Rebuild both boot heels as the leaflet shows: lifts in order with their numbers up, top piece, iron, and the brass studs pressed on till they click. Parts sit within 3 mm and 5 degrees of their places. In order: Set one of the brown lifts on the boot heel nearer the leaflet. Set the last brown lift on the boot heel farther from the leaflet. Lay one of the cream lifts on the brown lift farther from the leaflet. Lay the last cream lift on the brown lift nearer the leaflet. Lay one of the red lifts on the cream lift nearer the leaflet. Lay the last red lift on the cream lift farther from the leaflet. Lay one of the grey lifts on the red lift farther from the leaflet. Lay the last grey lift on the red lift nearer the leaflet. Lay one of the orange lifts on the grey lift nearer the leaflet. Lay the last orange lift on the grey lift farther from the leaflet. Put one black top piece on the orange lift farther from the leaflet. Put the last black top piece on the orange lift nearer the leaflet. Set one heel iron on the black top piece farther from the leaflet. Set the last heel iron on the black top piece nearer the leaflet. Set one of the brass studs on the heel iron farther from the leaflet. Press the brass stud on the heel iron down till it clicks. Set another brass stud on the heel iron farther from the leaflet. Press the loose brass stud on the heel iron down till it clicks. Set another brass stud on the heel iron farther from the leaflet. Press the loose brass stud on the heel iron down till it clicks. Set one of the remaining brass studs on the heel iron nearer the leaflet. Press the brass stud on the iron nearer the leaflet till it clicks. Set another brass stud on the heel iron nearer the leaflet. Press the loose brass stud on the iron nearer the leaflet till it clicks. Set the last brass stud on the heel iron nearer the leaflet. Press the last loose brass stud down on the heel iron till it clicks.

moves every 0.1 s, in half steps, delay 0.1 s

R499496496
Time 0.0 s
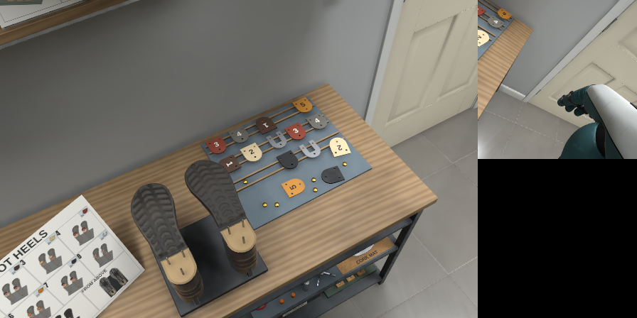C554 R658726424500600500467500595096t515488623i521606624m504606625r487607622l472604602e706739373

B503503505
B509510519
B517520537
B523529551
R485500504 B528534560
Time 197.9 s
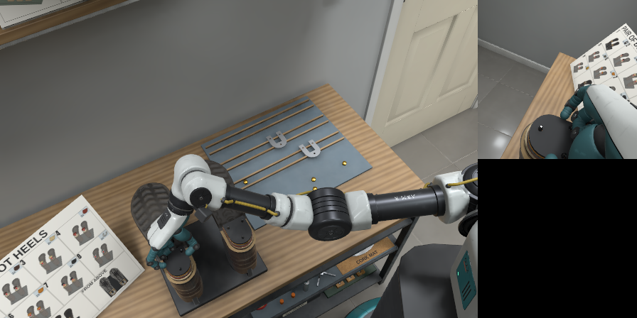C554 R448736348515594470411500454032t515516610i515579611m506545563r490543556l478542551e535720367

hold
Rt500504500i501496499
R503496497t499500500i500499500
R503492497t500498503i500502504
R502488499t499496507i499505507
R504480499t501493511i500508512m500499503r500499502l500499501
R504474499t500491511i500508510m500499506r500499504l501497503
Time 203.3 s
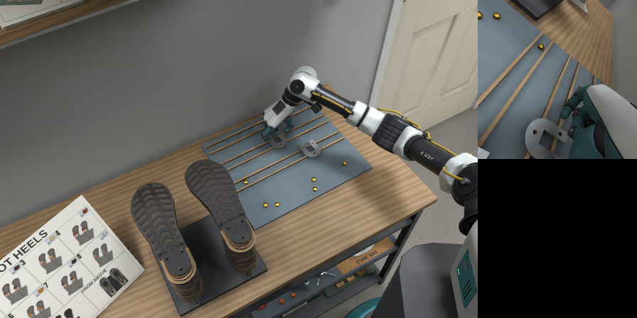C554 R511788480500600500412500452034t515513613i515580612m507544572r490540564l478540558e592745442

R504526493
R504528493
R505522495
R503516497
R503512497
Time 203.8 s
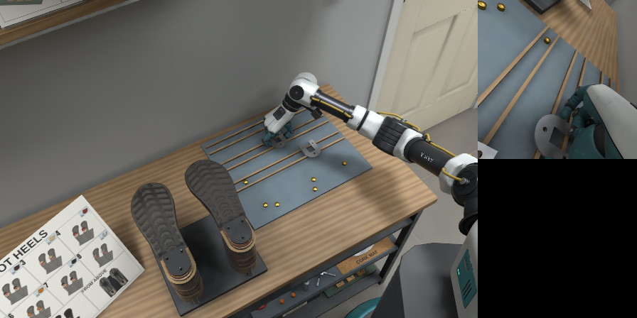C554 R512794479500600500412500452034t515513613i515580612m507544572r490540564l478540558e592747441

Rt501500498i500500499m500500502r500500502l500500501
hold
R501498498t500501500i500499500m500500501r500500501
Rm500500499r500500499
hold
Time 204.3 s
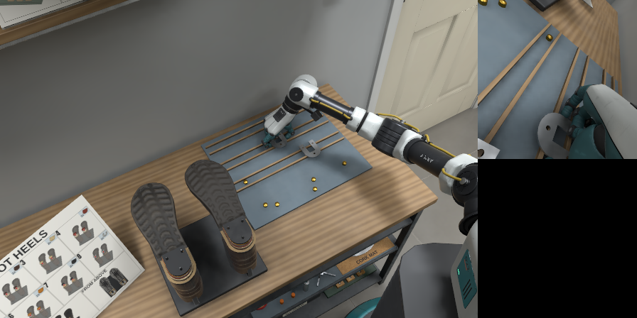C554 R512796479500600500412500452036t515512611i515581611m507543574r490540566l478540559e592748441

R503496497t500504500i500496500l501500499
Rt500509499i501491499m500500497r500500497l501500498
Rt501515498i502487497l501500497
Ri502487497m500500497r500500497
Rt501514497i502487496m500500497r500500497l500500498
R501492498m500500497r500500497l500500498
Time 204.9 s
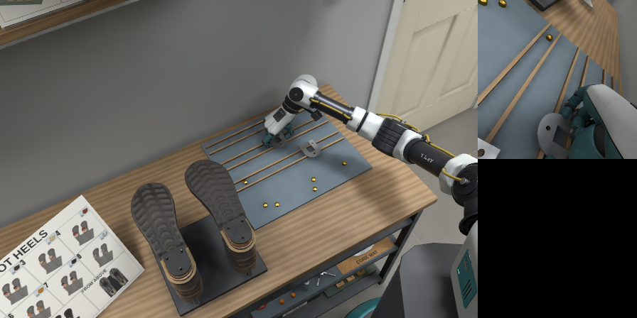C554 R512795479500600500412500452033t515514612i516579612m507544570r490540562l479540556e592748441

R501486498m500500497r500500497l500501498
R503480497m500500497r500501497l500501498
R503476497
R503472497t501513498m500500497l500501498
R501470496m500501498r499501498
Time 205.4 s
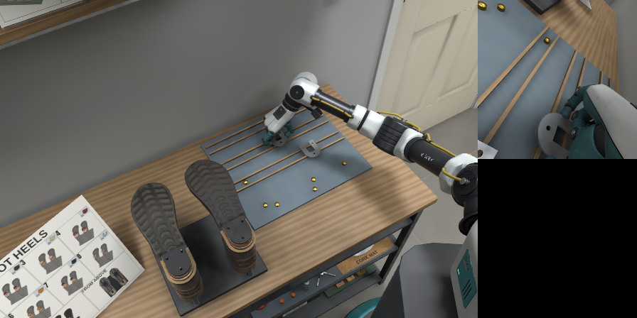C554 R512792479500600500412500452033t515514611i516579611m507544565r491541558l479541553e592747441

R501472496
R501478498
Rm500501499r500502499
hold
R503496497
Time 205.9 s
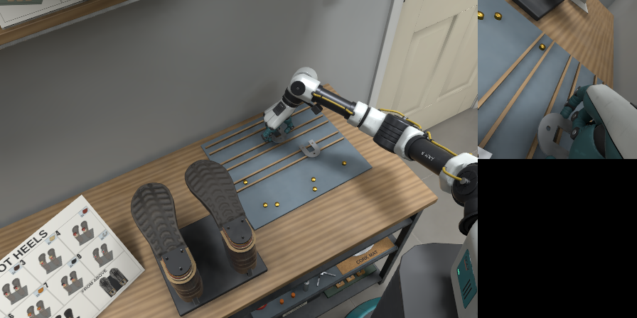C554 R512788479500600500412500452034t514514611i516579611m507545563r490543556l478541551e593745442

hold
R503494497
R503484497e496490499
R503470497501500502500e493476496
R501454498e490458492
R503444497e487450491
R503436495e487446491
